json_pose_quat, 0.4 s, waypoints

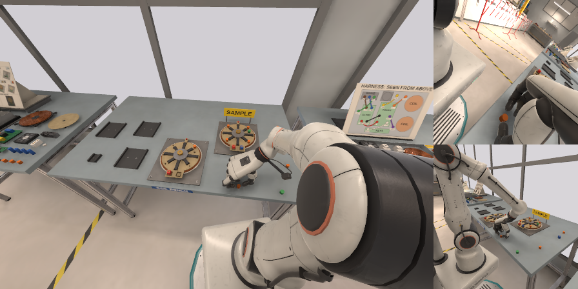R 321 1 8, -1 0 -100, -1 100 0, 15, tips 24 40 155, 25 93 157, 9 62 105, -14 58 94, -30 55 85. Base. Head -8 47. Camera 19 145 631, 68 -10 -73, -14 -99 0
{"arm": {"position": [0.321, 0.001, 0.008], "rotation": [0.004, 0.003, -1.000, 0.002], "gripper": 0.015, "thumb": [0.024, 0.040, 0.155], "index": [0.025, 0.093, 0.157], "middle": [0.009, 0.062, 0.105], "ring": [-0.014, 0.058, 0.094], "little": [-0.030, 0.055, 0.085]}, "base": [0.000, 0.000, 0.000], "head": [-0.140, 0.819]}

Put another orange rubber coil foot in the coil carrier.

{"arm": {"position": [0.321, 0.001, 0.003], "rotation": [0.003, 0.002, -1.000, 0.002], "index": [0.025, 0.093, 0.156]}, "head": [-0.138, 0.820]}
